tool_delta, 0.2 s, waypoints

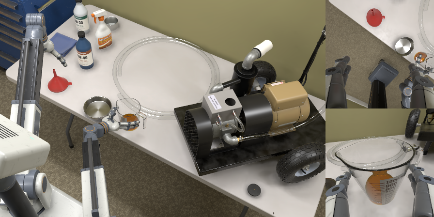R -133 1464 1099, 62 34 71, 75 0 -66, 126, tips 0 -75 146, 12 74 147, -12 74 147. L -486 1198 1190, 0 100 0, 100 0 4, 126, tips 0 75 145, 12 -74 147, -12 -74 147. Camera 1554, 3 79 62, 100 -4 0

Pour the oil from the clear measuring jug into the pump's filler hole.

R501501509500500500500t500500500i500500500m500500500 L500500500
